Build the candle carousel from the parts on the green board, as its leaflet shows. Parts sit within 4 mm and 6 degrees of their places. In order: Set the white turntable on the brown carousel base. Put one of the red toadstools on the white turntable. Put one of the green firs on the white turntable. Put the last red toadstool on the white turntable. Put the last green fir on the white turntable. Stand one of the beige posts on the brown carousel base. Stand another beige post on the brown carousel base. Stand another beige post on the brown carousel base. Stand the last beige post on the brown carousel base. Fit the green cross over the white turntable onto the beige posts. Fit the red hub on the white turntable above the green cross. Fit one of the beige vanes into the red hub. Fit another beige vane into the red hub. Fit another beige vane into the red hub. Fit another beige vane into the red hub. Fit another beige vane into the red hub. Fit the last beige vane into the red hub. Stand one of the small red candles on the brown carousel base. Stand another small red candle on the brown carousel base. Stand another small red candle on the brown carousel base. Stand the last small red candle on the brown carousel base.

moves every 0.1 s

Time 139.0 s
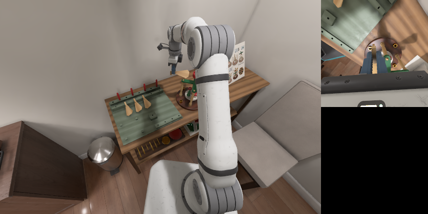C552 R524627419504600500522499597009e533543331

R552470498499472499500
R556480500499473500500
R558489502499473501500
R558497505498473502500
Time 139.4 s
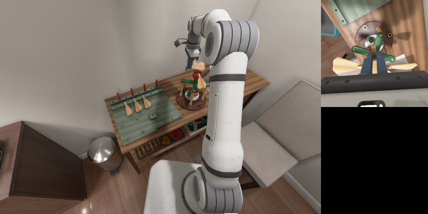C552 R547620419503600500483500598009e543539329

R556502508498474502500
R548506511499477502500
R537508510500482501500
R524508507501488500500
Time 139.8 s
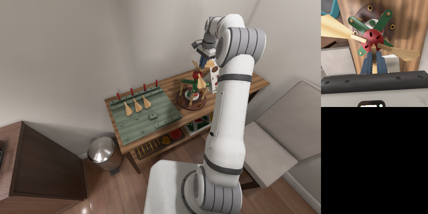C552 R566622423500600499454501589009e553545333

R514507504501493500500
R507505503500496500500
R503504501
hold
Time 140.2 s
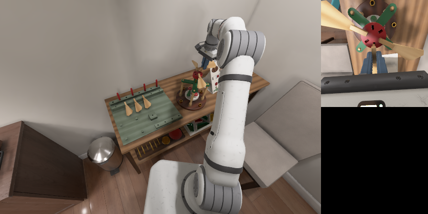C552 R569625424500600499449501586009e555547335

R500500500
hold
hold
hold
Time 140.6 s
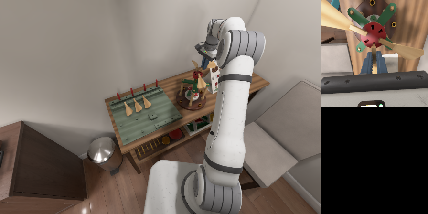C552 R569625424500600499450501586009e555547335

R500502499
R500504500
R500505500
R500505500
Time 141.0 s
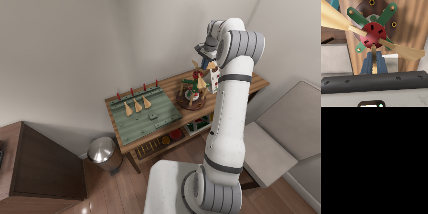C552 R569626424500600499450501586009e555547336

R499506499
R499506499
R500505500
R500505500
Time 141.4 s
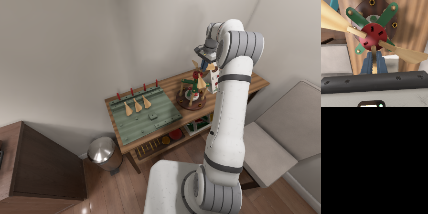C552 R569628424500600499450501586009e555548336

R500505500
R500505500
hold
hold
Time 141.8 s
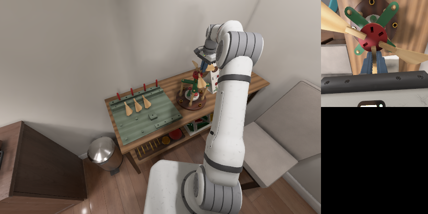C552 R569630425500600499450501586009e555548336

hold
R500501499500500500510
R500501499500500500507
hold
hold
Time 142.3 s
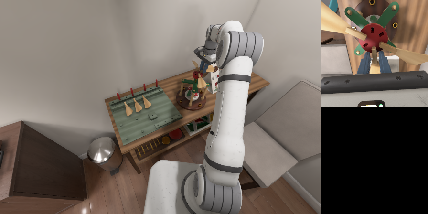C552 R569631424500600499450501586016e555548336

R499495500500500500506
R497489500500501500500
R487485500500505501500
R472486499499511503500
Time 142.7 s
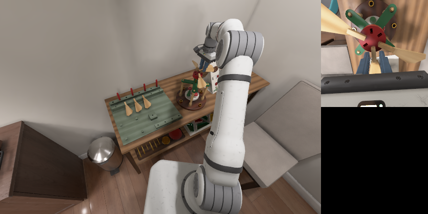C552 R566627424499600499452501588022e554547336

R456493499499516505500
R444503499498521505500
R440514499498523504500
R441525500498524503500
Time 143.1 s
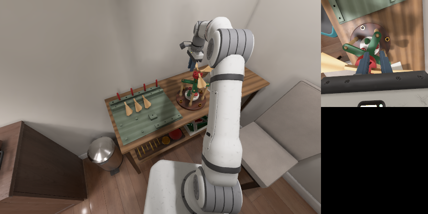C552 R545628424493600498479501598022e546546335

R444531500499524502500
R446535499499524501500
R446534497499525500500
R446534495499526500500
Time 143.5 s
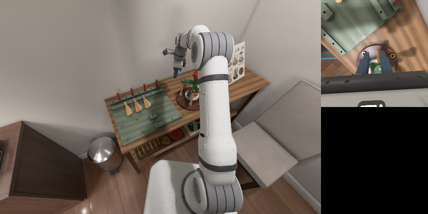C552 R522642423491600499514502599022e536550338

R447533492499526499500
R447533490500526499500
R447534490500527499500
R448534490500527499500
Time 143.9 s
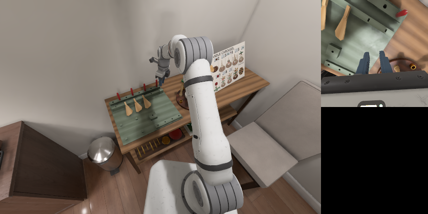C552 R502654420493600501546502589022e524554340

R448534490500527499500
R448533490501527499500
R452531490501525500500
R460528491501522500500
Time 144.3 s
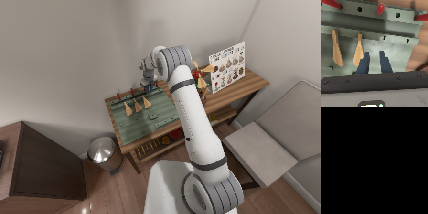C552 R478670415496600504579500561022e511562341

R471522494500516500500
R482516497500510500500
R491512498500505500500
R497507499
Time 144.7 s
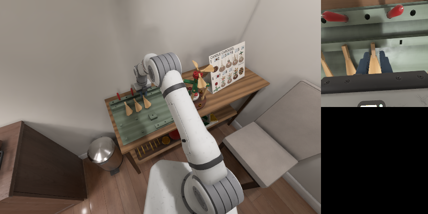C552 R469678413498600505588500547022e504568342

R499504499500501501500
hold
hold
hold
hold
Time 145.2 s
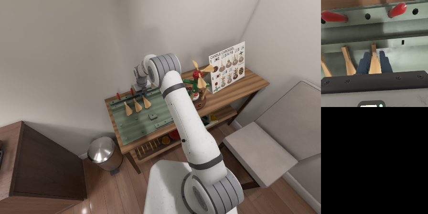C552 R469679413497600505589500546022e504568342

R500504501
R500508501
R500509501
R500508500500500500494
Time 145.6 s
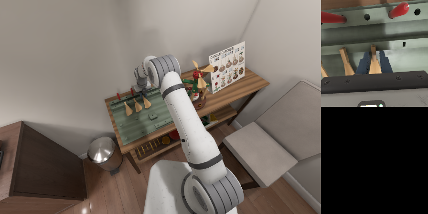C552 R469682414497600505589500546022e504570343

R500506500
R500504500
hold
R500500499
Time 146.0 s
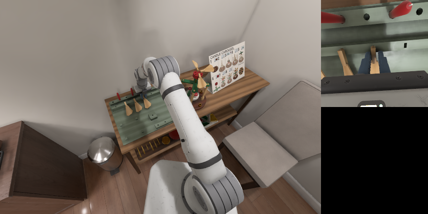C552 R469684414497600505589500546016e504571343

R500499499500500500484
hold
R500500500
hold
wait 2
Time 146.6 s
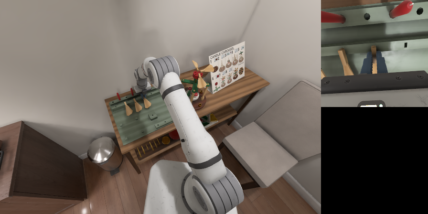C552 R468684414497600505589500546009e504571343

R500492500
R500483500
R500474500
R502471500501501500500
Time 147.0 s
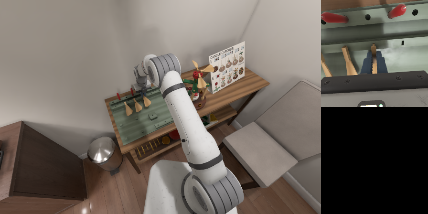C552 R468678414497600505589500546009e504568342

R511470500499505499500
R522470500498511499500
R536469500497519499500
R548468500497524499500
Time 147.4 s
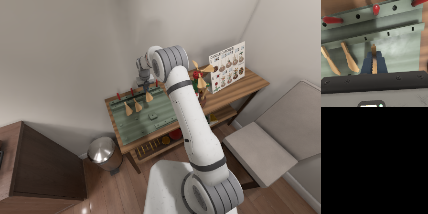C552 R477665414499600503595500532009e510559339

R553467500497527499500
R554466501497527500500
R553466501498527500500
R553467501499527499500
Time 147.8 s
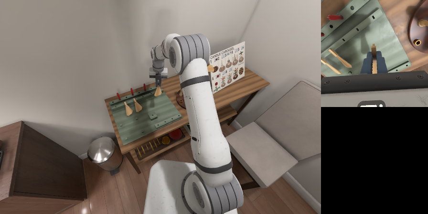C552 R500651414499600500600501492009e523549335

R554468500499528499500
R554467501499528500500
R554467500500527500500
R553467500500527499500
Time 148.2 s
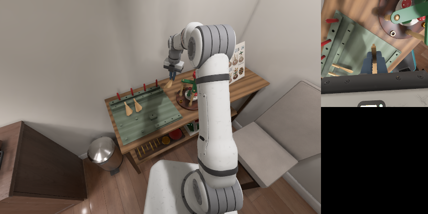C552 R522637414500600499589500454009e534542330

R553469500500528499500
R552471501500527500500
R547478501500524500500
R539485501500521500500
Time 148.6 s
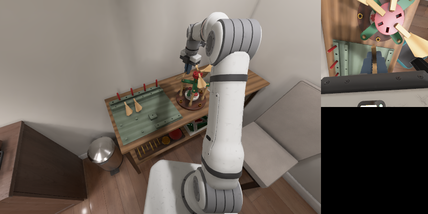C552 R544625415500600500564500423009e543538327

R528493501500515499500
R518498500500509499500
R509502500500505500500
R504503500
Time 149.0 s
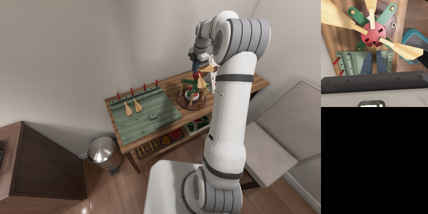C552 R553624415500600500551500414009e547538327

hold
R500501499
hold
R500500500
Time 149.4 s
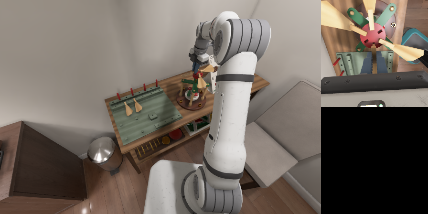C552 R553625415500600500551500414009e548538327

hold
R500502500
R500504500500500499500
R501505500
R500505500
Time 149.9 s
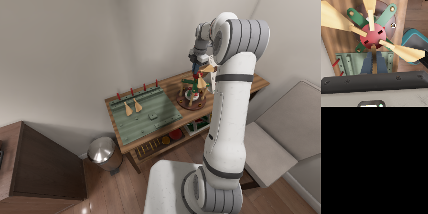C552 R553626415501600500551499414009e547538327

R500504499
R499504499
R499504500
R500504500
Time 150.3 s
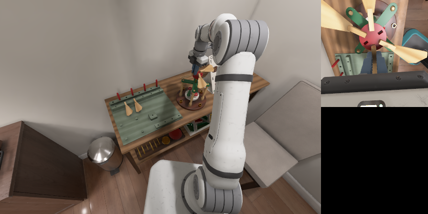C552 R553628415501600500551499414009e547539328

R500504500
R500504499
R500505499
R500504500
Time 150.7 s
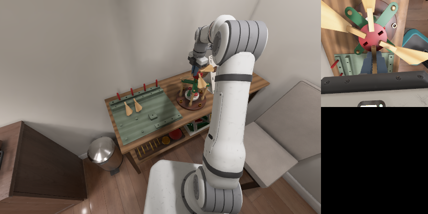C552 R553630415501600500551499414009e547539328

R500502500
R500501500
hold
hold
R500501500500500500510
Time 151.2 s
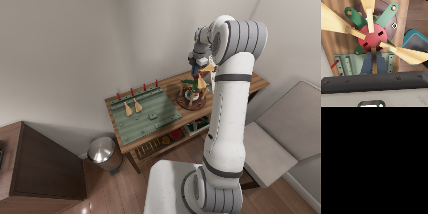C552 R553630415501600500551499414009e547539328

R500501500500500500507
hold
hold
R499495500500500500505
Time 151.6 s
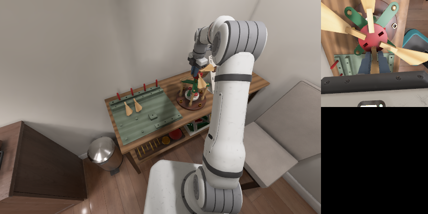C552 R553631415501600500551499414016e547539328

R498488501500499500500
R489486504501495500500
R475488508503489500500
R459495511503483500500
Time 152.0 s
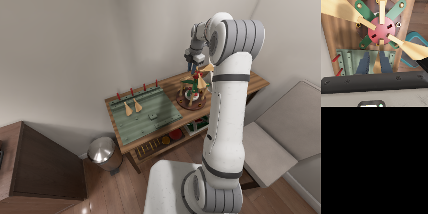C552 R546626417501600502560501420022e545539328

R448505511503479500500
R443517508502477499500
R442526502501476499500
R444531496499476499500
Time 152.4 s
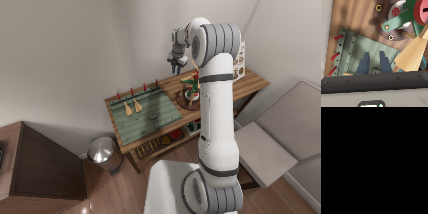C552 R522634419501600505583502444022e535542331

R446534492499476500500
R446534491499477500500
R445532489500477500500
R445531489500476500500
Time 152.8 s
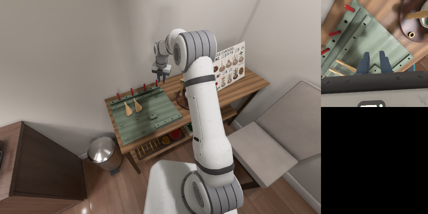C552 R499648415500600504597501476022e524547334

R446532488500476500500
R446533488501476500500
R446533487501476500500
R447533487501476500500
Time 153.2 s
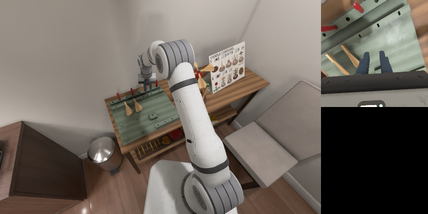C552 R476662410500600504599500511022e511554336

R447533489501476500500
R451531490501478501500
R458528491501481501500
R470522492501486500500
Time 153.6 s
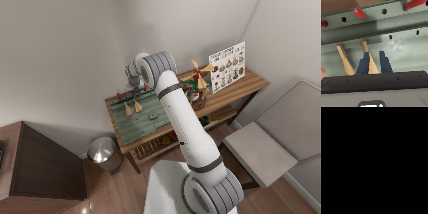C552 R457675406498600505591500541022e499564337

R481516495501492500500
R490511498501496501500
R496507500500498501500
R499504500
